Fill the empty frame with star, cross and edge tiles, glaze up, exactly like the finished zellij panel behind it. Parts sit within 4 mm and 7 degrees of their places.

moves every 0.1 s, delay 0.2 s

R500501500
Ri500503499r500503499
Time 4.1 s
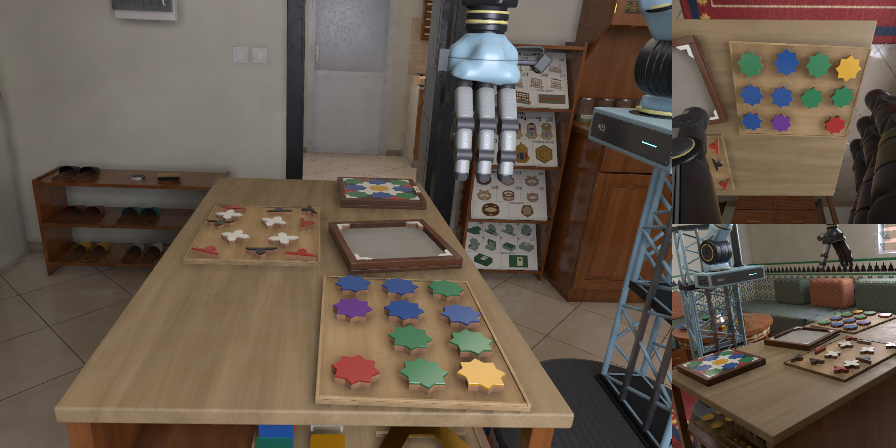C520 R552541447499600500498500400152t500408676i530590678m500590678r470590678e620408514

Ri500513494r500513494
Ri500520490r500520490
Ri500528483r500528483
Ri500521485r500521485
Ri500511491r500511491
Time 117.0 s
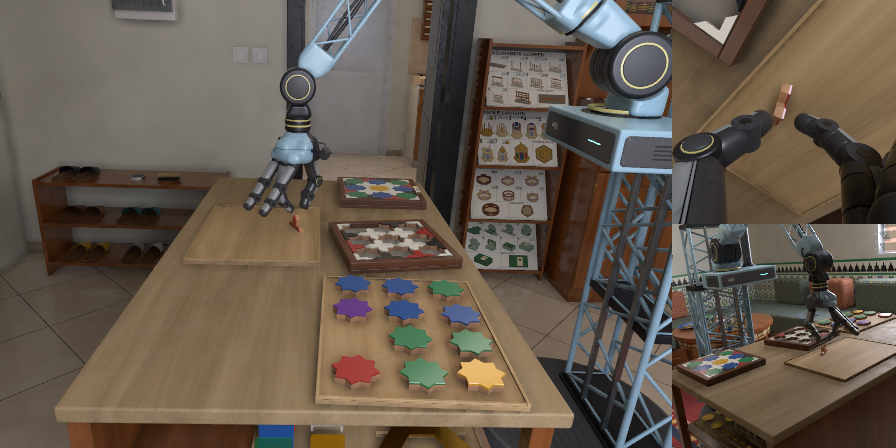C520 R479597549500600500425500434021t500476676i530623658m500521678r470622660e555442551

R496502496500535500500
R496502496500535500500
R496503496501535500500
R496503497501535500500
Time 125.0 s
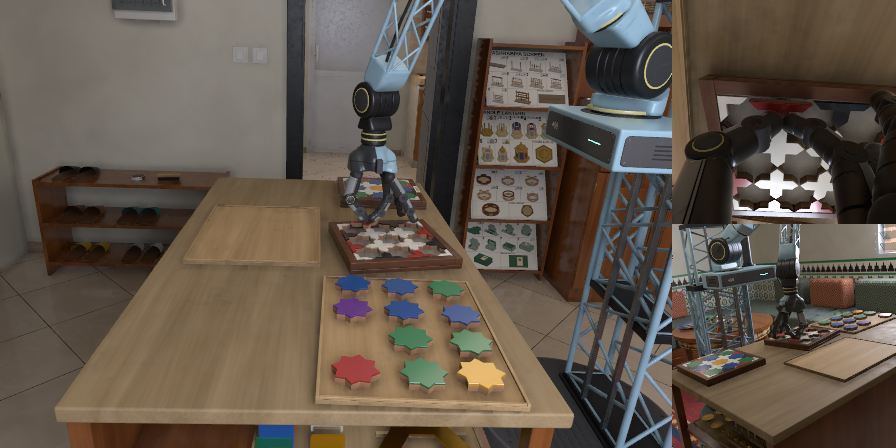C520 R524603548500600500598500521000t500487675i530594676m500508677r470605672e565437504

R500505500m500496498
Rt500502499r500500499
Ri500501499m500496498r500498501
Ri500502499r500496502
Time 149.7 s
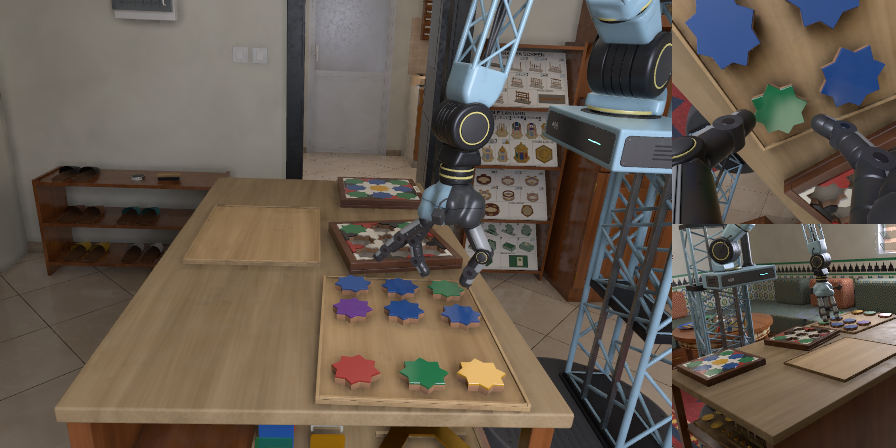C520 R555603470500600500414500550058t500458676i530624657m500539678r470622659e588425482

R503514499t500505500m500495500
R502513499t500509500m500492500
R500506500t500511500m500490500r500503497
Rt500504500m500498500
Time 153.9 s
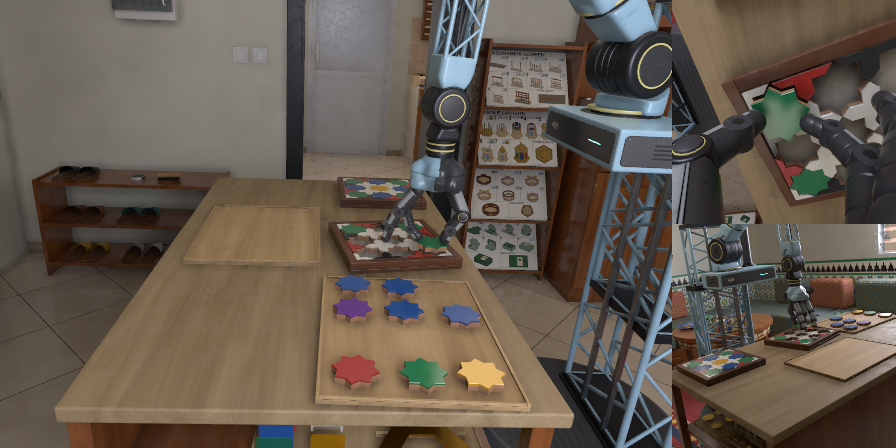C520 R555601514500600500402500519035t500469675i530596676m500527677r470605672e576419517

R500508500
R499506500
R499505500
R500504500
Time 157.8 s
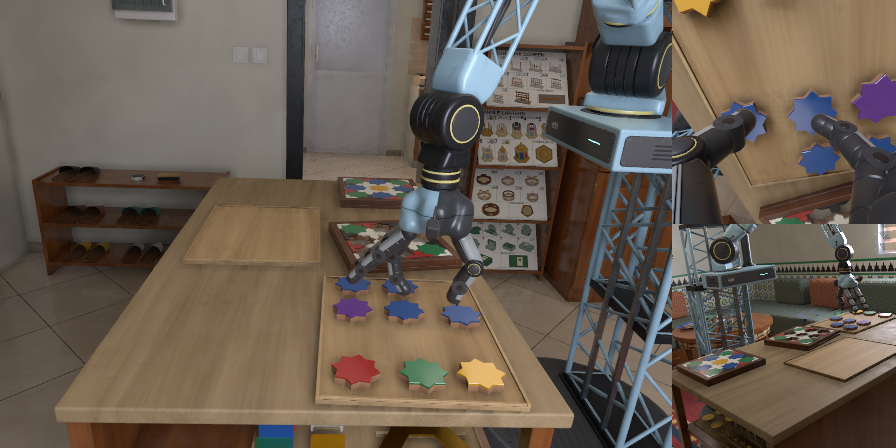C520 R541597438501600501405501530058t500458676i530624657m500539678r470625657e593431470

R490506449500502500500
R491509452500502501500
R492512459499502501500
R494514471
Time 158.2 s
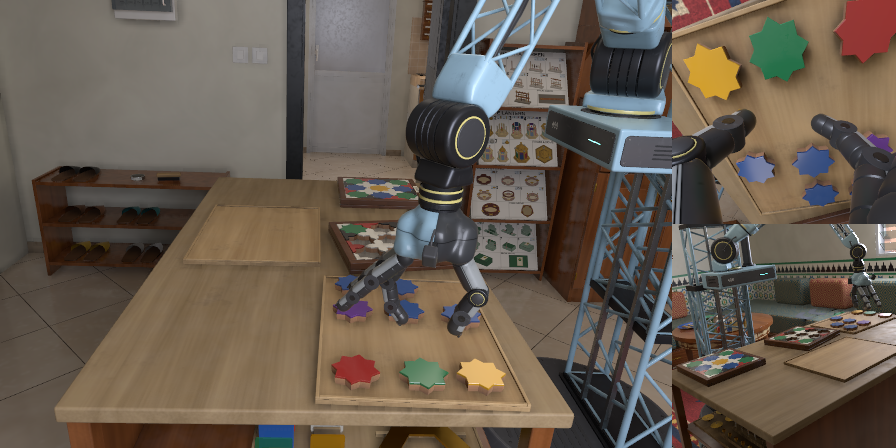C520 R537598416501600501405501533058t500458676i530624657m500539678r470625657e595440458

R496515483499501500500
R499510492
hold
hold
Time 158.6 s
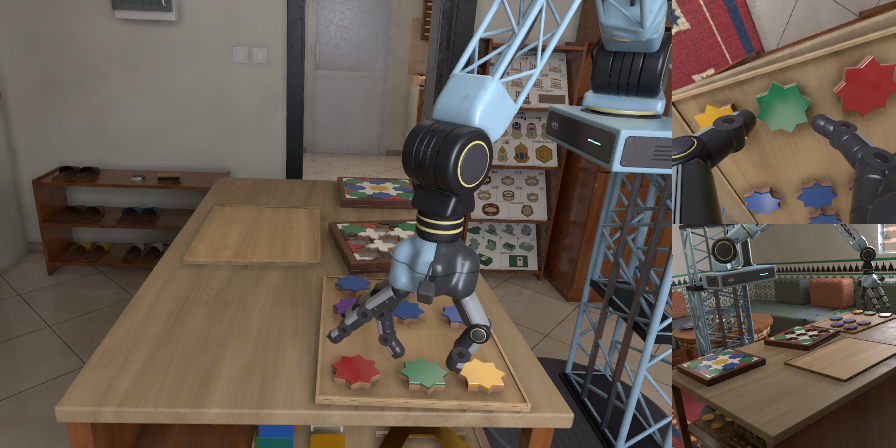C520 R534604403501600501406500535058t500458676i530624657m500539678r470625657e595450451

hold
R499506502500501500500t500502500m500498500
R498510504t500505500m500495500
R499509503t500509500m500492500
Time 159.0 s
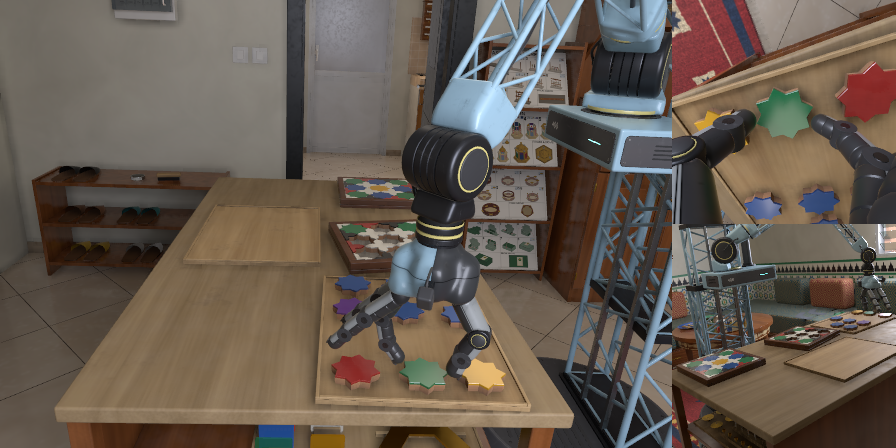C520 R534604402500600500406500535058t500458676i530624657m500539678r470625657e594451451

R500504501t500511500m500490500
Rt500501500m500498500
Rt500503498i500498502m500494498r500498501
Ri500496504m500493498r500497502
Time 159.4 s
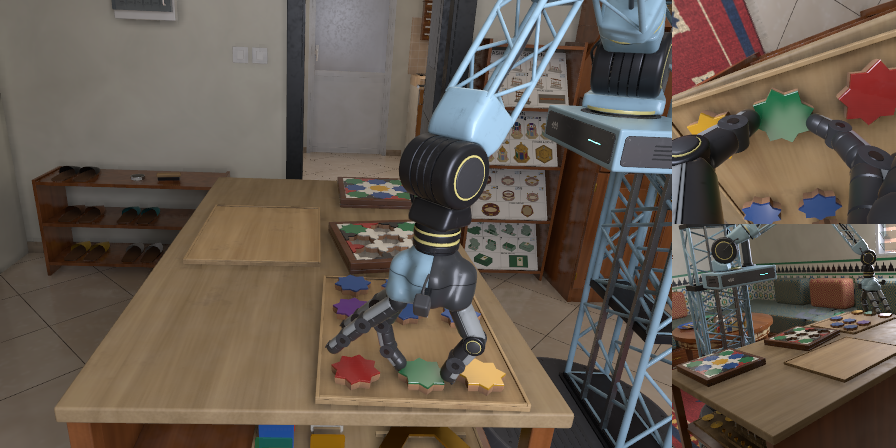C520 R534607403501600500407501536046t500464676i530624657m500534678r470625657e593452451

Rt500507498i500495504m500491498r500496503
Ri500497502r500496504
Rt500506500i500499501
Ri500498502r500496503
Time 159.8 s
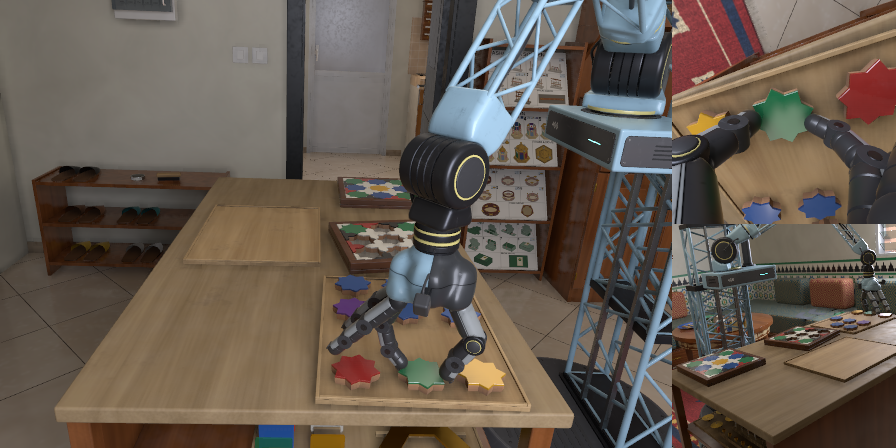C520 R534607403500600500407500536043t500465675i530621660m500532677r470622659e593452451

R500502500r500500499
R500501500t500504500i500499500m500493499r500501499
Rt500504499i500501499m500492498r500499501
R500500501t500505499i500499500m500491498r500496503
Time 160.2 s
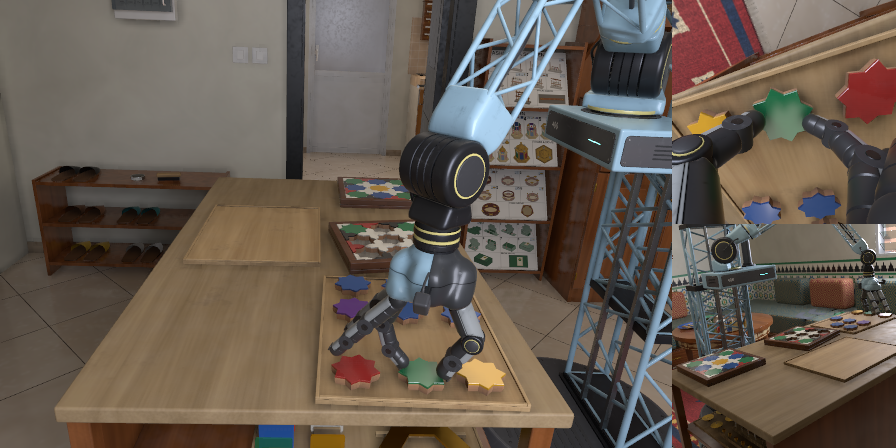C520 R534606403500600500407500536038t500468675i530618663m500530677r470617663e593452451

R501499500t500505499i500496503m500490498
R501494500m500489497r500496503
R500489501t500506498i500496503m500489497
R499485506t500508498i500497502m500488497r500497502
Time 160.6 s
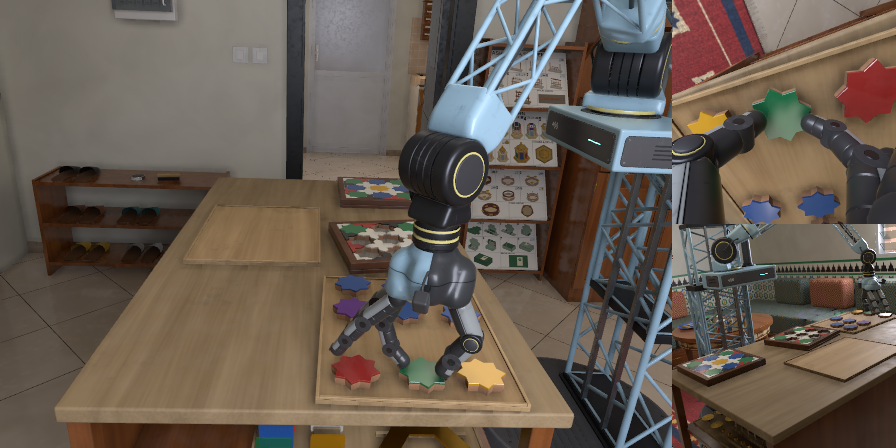C520 R534606403501600500407500536035t500470675i530617663m500528677r470615665e593452451

R499484513i500497502m500487496r500497502
R497485525500499500500t500509497i500497502m500486495r500497502
R495487537500498500500t500510497i500497502m500485495r500497502
R493492547500497500500t500511496i500497502m500484494r500497502
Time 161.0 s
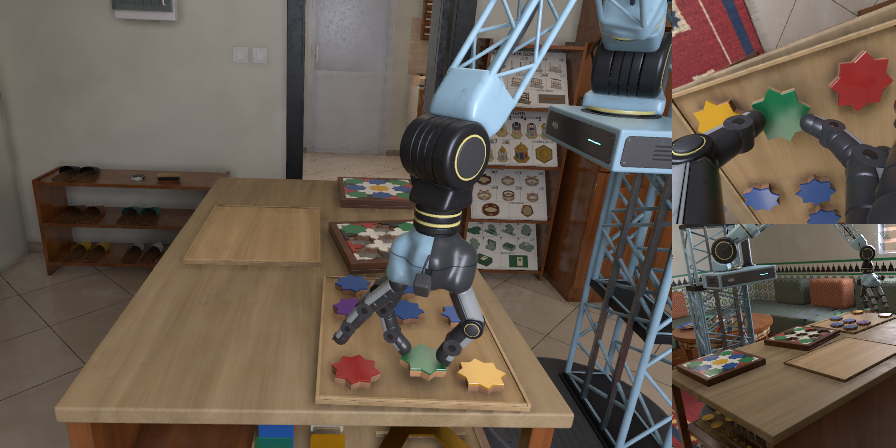C520 R533600406500600500407500536035t500469675i530612666m500527678r470612667e595447453

R494496552500497500500t500512496i500497502m500482494r500497502
R494498555500498500500i500496502m500481493r500497502
R493498556500498500500t500513496i500496502m500480493r500497502
R493499556501498499500t500514495i500497502m500479492r500497502
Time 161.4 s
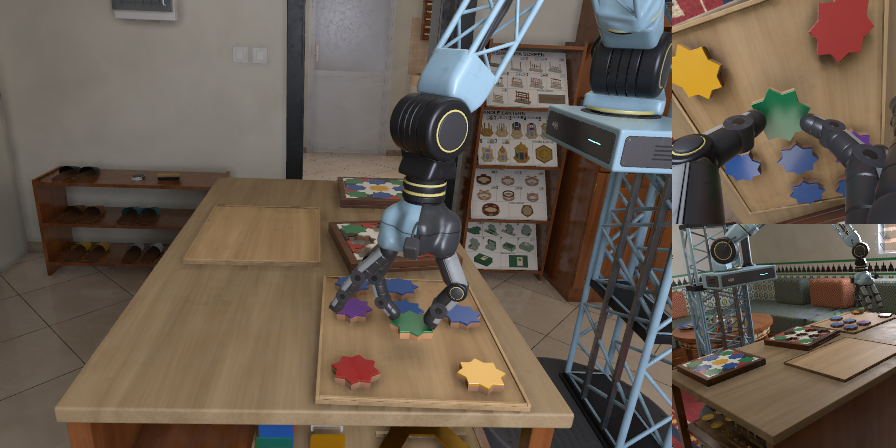C520 R531596424500600500405500532035t500469675i530609669m500527677r470609669e591438463

R493499555501497499500
R493499554t500516495i500498502m500477491r500497501
R493499555500498500500i500497502m500476491
R493500556500498500500t500517494m500474490r500497501
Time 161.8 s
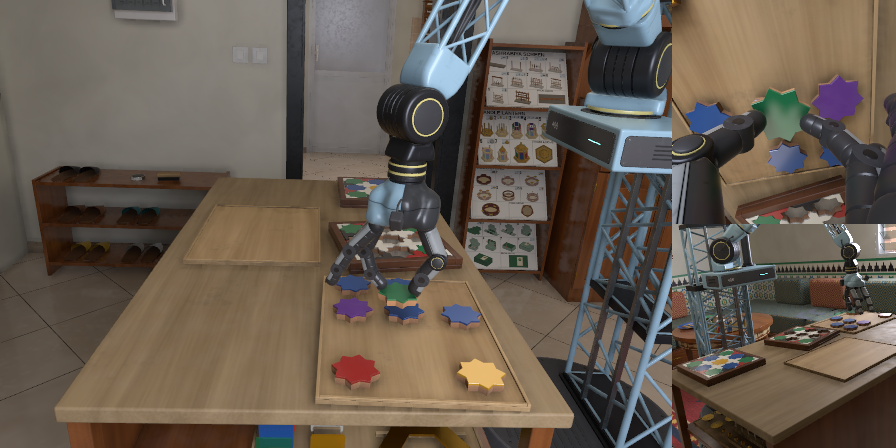C520 R528596447500600500404500529035t500469675i530605671m500527677r470605671e586432476

R493499555500497500500
R493499555t500519494i500498501m500472489r500498502
R494499555501498499500
R493501555501498499500t500520493i500497501m500470487r500497502
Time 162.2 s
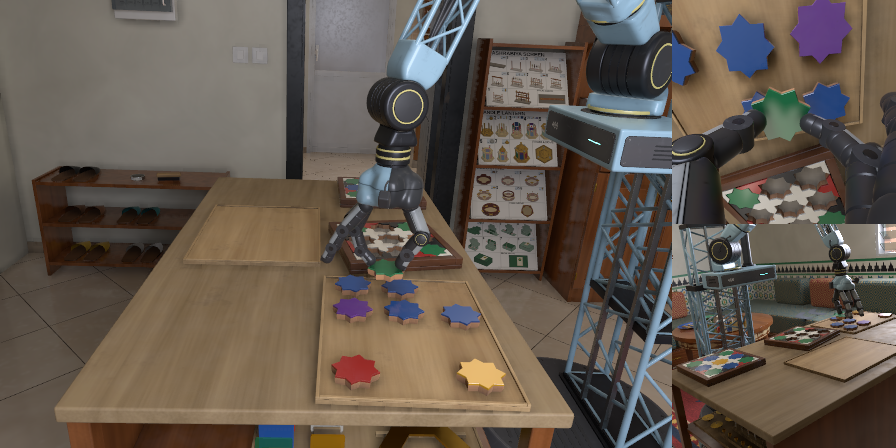C520 R525595470500600500403500525035t500469675i530603673m500527677r470602672e580427490

R493503554500497500500
R494506550500497500500t500522492i500496502m500468486
R496509543i500496502m500467486r500498501
R496513530500499500500
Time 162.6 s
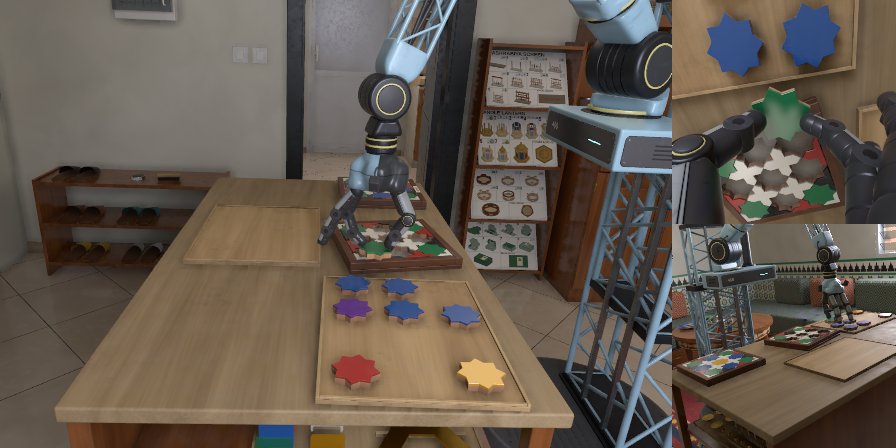C520 R522595492500600500402500522035t500469675i530600674m500527677r470600674e575425505

R497514518500499500500i500497501r500497501
R499509509
hold
Rr500498501
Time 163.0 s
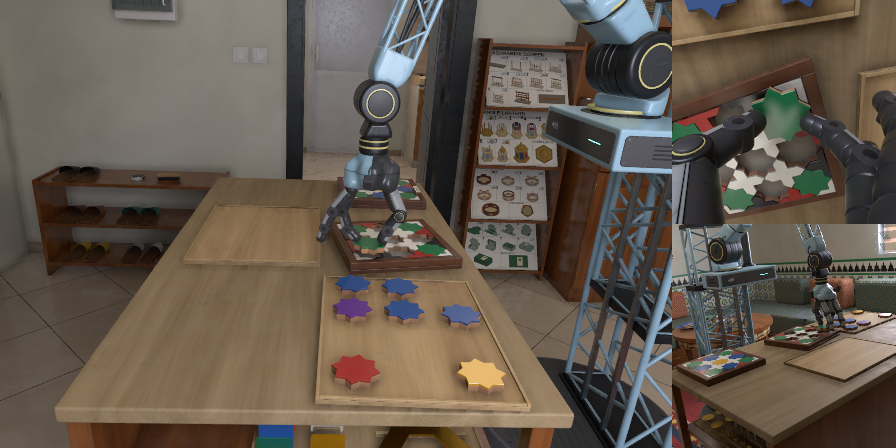C520 R520600506501600500402501520035t500469675i530596676m500527678r470597675e569427514

hold
hold
R500502501
R501504501
R501507501
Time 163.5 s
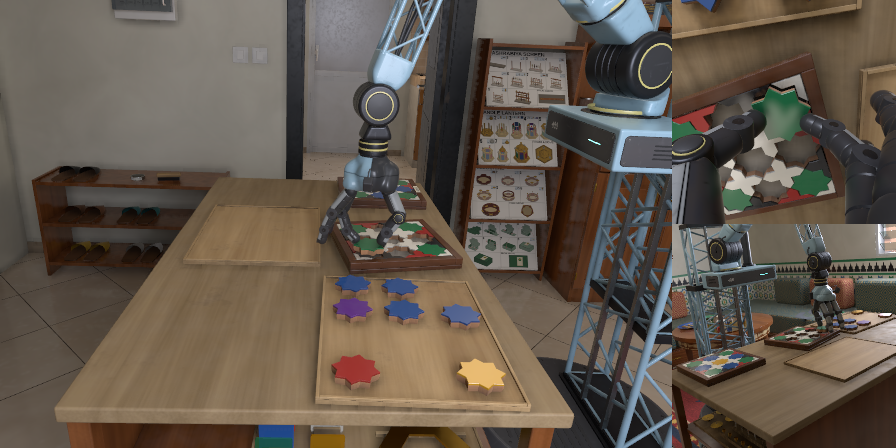C520 R520600507500600500402500519035t500469675i530595676m500527678r470594677e569428514

R501508501
R500508501500499500500
R500507500
R500506500
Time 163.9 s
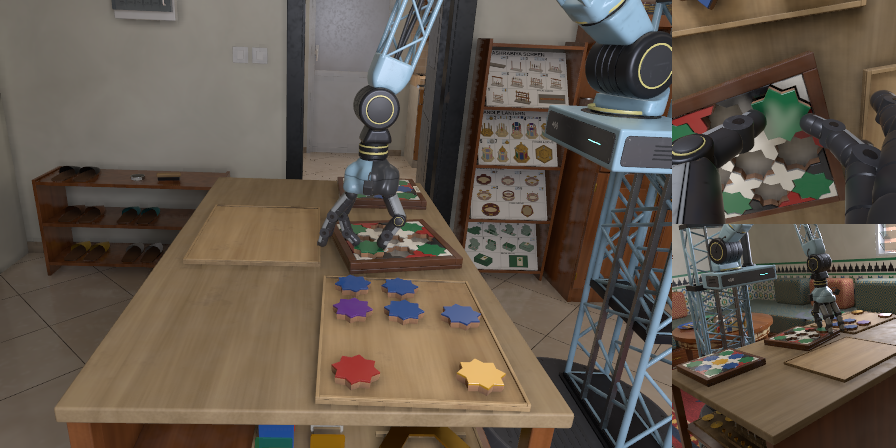C520 R521602507500600500402500519035t500469675i530595676m500527678r470594677e568429514

R500504500
hold
hold
R500502501
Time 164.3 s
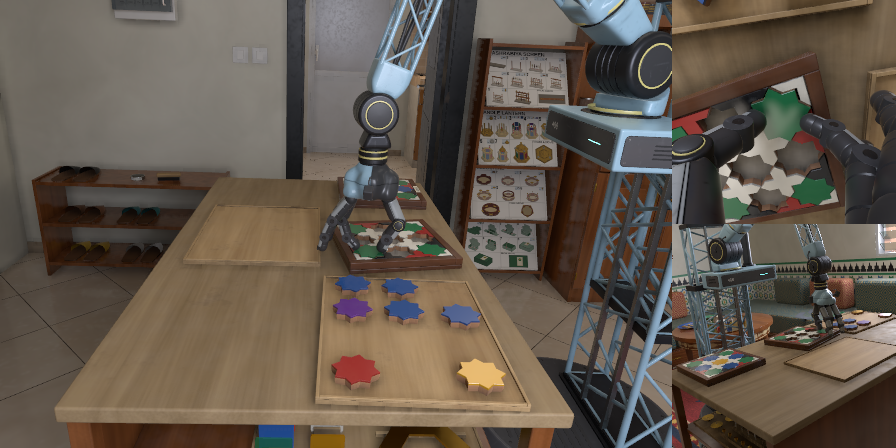C520 R520604507500600500402500519035t500469675i530595676m500527677r470594677e566431514

R499502502
hold
hold
hold
Rt500519493i500503499m500471488r500503498
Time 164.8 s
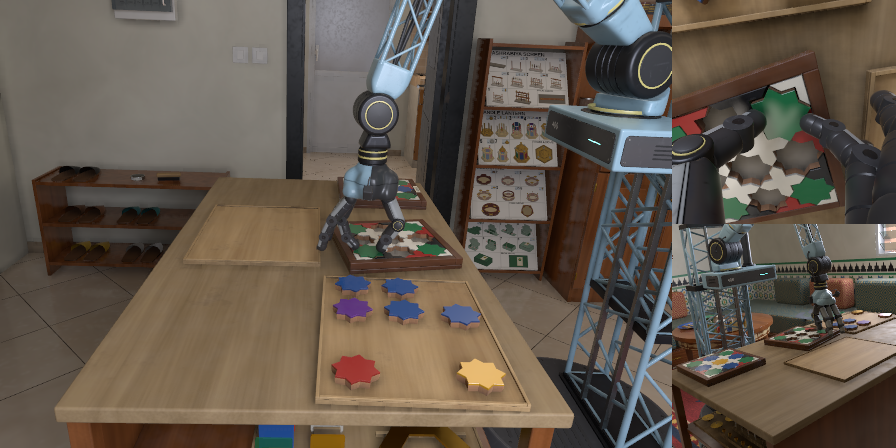C520 R520604508500600500402500518035t500469675i530595676m500527677r470594677e566431514

R500501501t500508497i500514493m500487495r500515492
Rt500494500i500521488m500505500r500522487
Rt500489501i500516490m500512501r500526483
Rt500488501i500516489m500515501
Rt500492501i500512490
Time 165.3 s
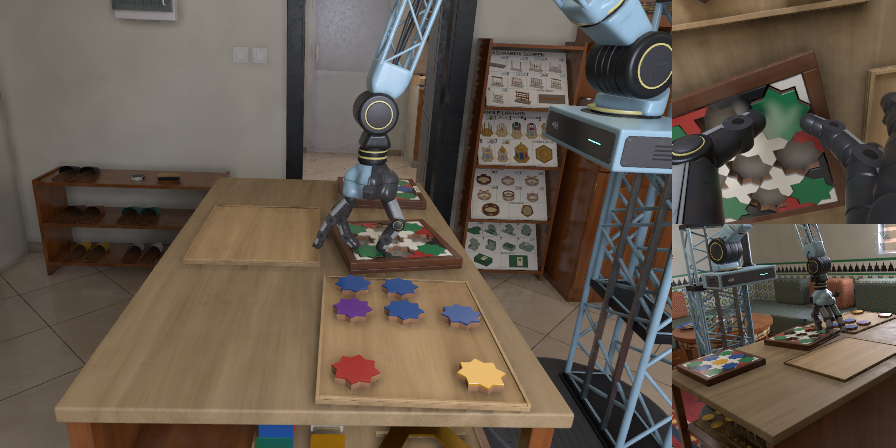C520 R520605508500600500402500519035t500468675i530607670m500527677r470607670e566431514

Rt500497500m500508500
hold
R500501500m500504501
R500500500
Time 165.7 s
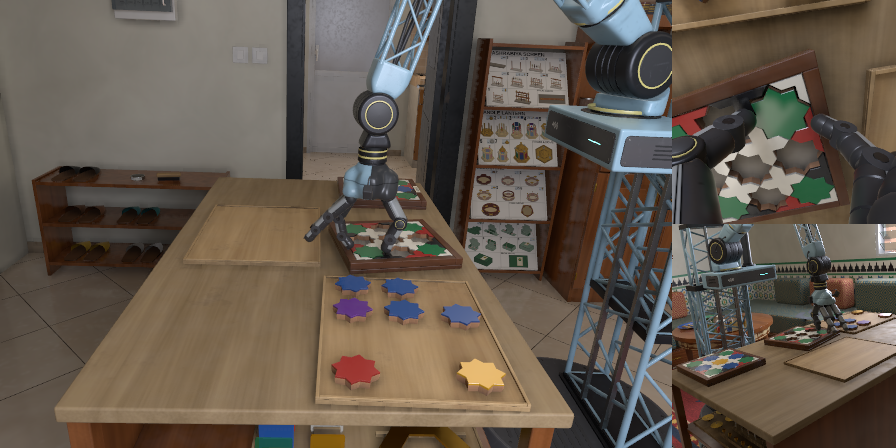C520 R520604508500600500402500519058t500458676i530623658m500540678r470623658e566431514

R500497500
R500493500m500499500
R500489498m500497500
R498486494m500496500
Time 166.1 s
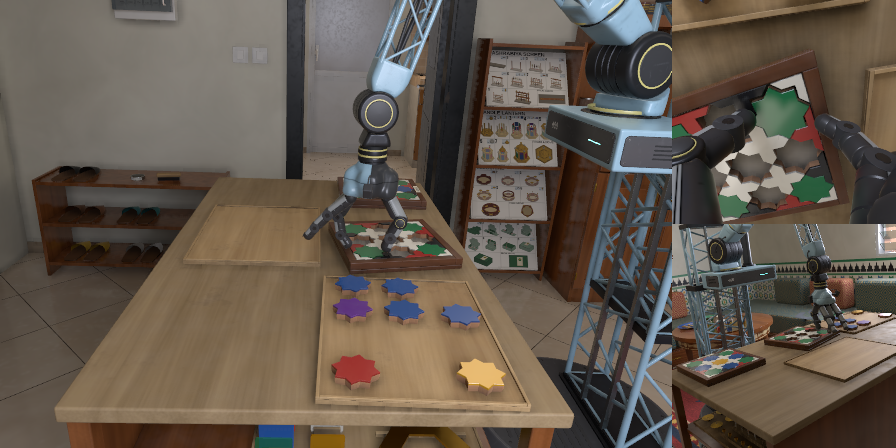C520 R520603508500600500402500519062t500458676i530625657m500543679r470623658e567430514

R496486485
R493489476500501500500
R491493467
R489498462500502500500
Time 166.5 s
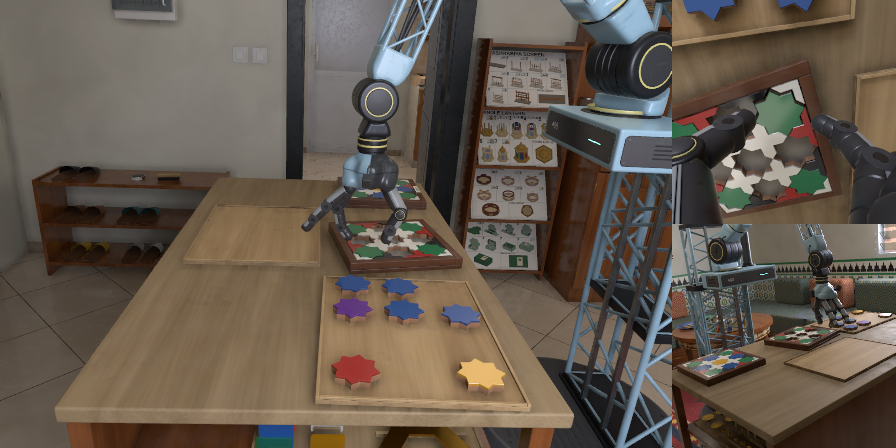C520 R519597504500600500402500519058t500458676i530625656m500540679r470623658e570427513

R488501458
R488505457500501500500
R489508459500501500500
R490511463500502501500
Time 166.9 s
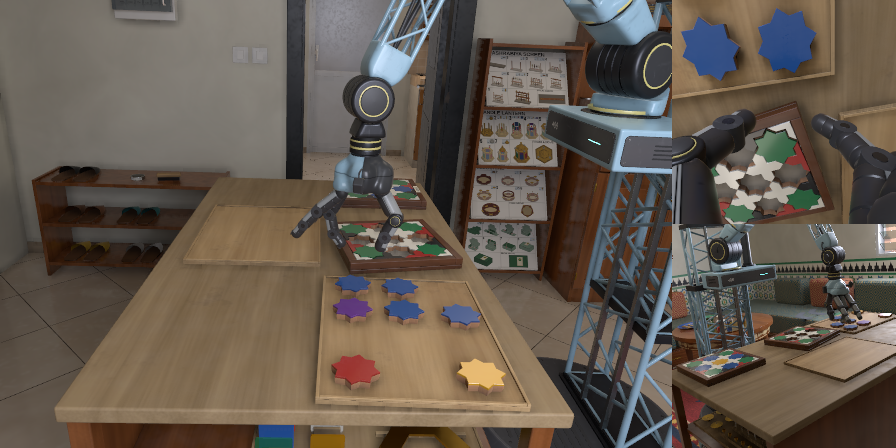C520 R515596487500600500402501521058t500458676i530625656m500540679r470623658e572429503

R492513472
R495515482
R497513491500501500500
hold
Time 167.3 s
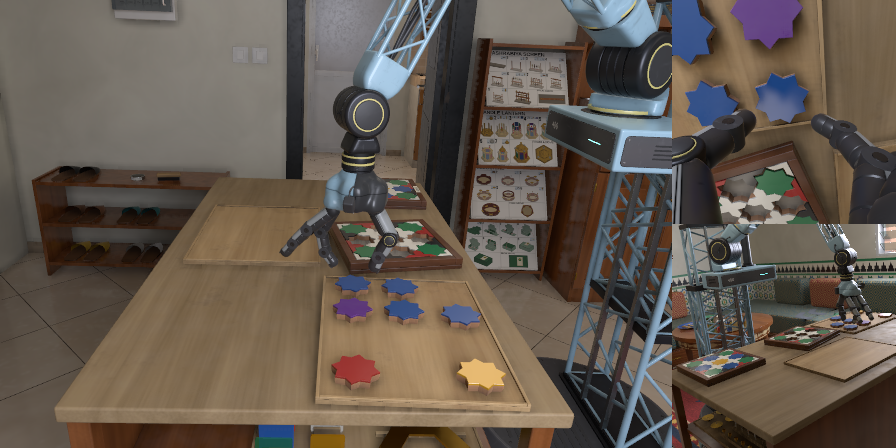C520 R511601473500600500403500523058t500458676i530625656m500540679r470623658e571435493

hold
hold
R500501500
R500505499t500504500m500496500
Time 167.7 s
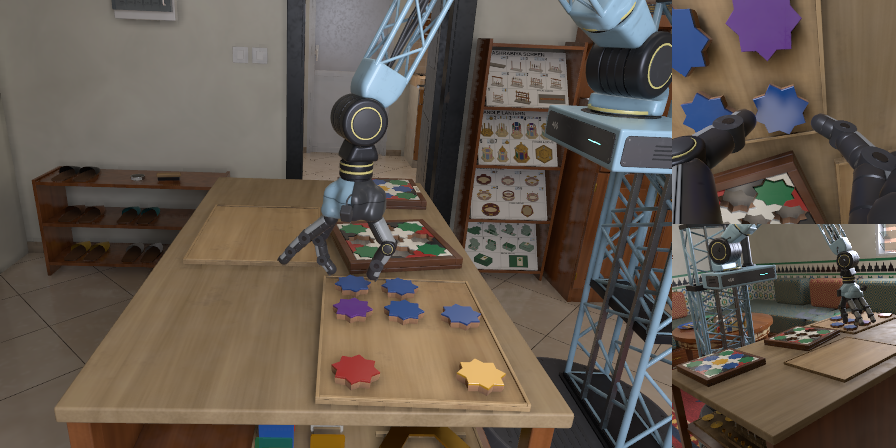C520 R510603472500600500403500524058t500458676i530625656m500540679r470623658e570438491

R502512500t500507500m500492500
R502514500t500510500m500489500
R501509500t500511500m500489500
Rt500501500m500494500
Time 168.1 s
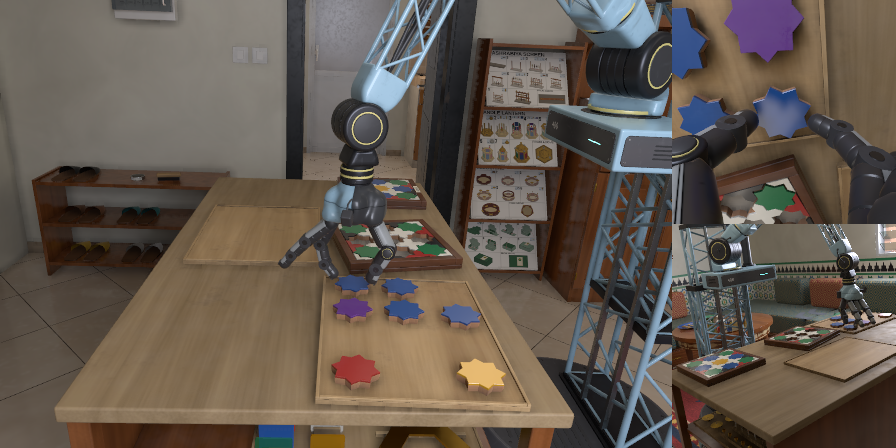C520 R511606472500600500403500524049t500462676i530625656m500534679r470623658e569439490

Rt500505498i500498502m500491497r500500499
R500503501500501500500i500497503r500499501
Rt500508498i500497503m500490497r500499501
Ri500495504
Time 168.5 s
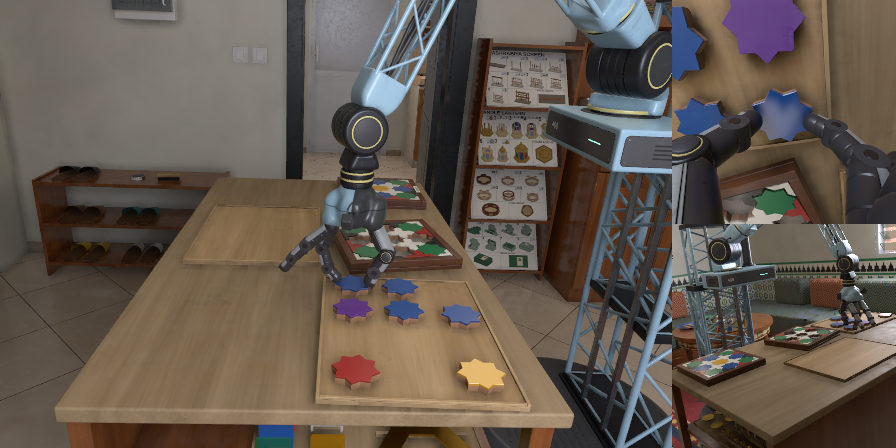C520 R511607472500600500403500524041t500465676i530624657m500529678r470621660e568440490

Ri500495504m500491498r500499500
Rt500505500i500495504m500490498r500498501
R501502500t500505499i500496504m500489497r500498501
Rt500506499i500496503m500488497r500495504
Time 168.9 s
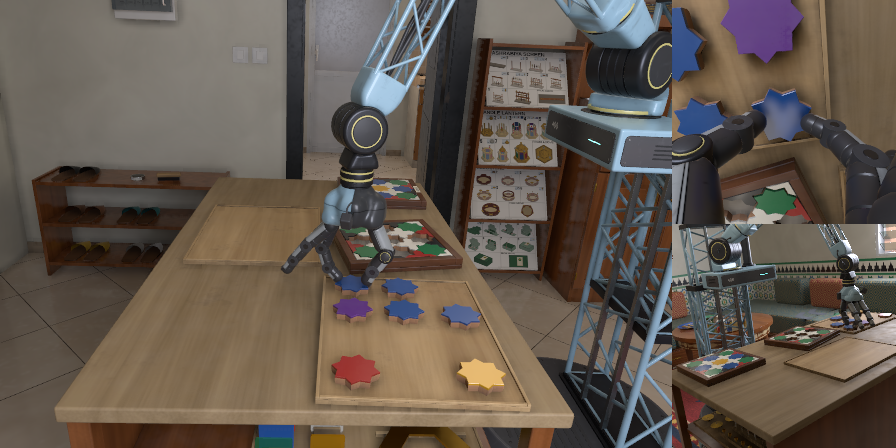C520 R511606472500600500403500525035t500469675i530619662m500528678r470620661e568440490

Rt500507498m500487496r500494504
R501501501t500508498i500499500m500485496r500494504
R501500500i500498502m500484495r500496503
R501496500t500509498i500496502m500483495r500497502
